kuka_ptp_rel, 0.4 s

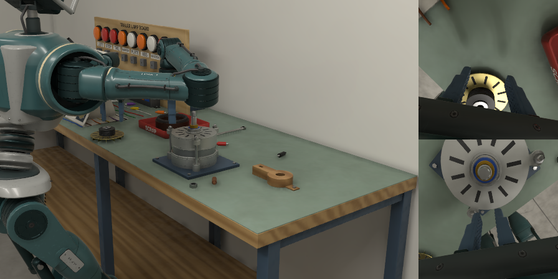R joints 86 46 -76 122 93 -101 -75, 369 -158 996, 0 -1 -100, -48 -88 1, 22. L joints 86 67 -94 121 84 -84 -80, 380 271 904, 1 0 -100, 71 -71 1, 56. Torso joints 382. Base. Camera -467 -1500 1412, 56 77 -29, 81 -59 0

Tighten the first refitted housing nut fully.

R: PTP_REL {A1 -0.57, A2 -4.27, A3 -1.19, A4 -2.91, A5 -1.63, A6 1.05, A7 -43.60}
L: PTP_REL {A1 -0.44, A2 -0.10, A3 -0.28, A4 -0.12, A5 -0.51, A6 0.49, A7 0.05}
SET_torso({t1 4.0})
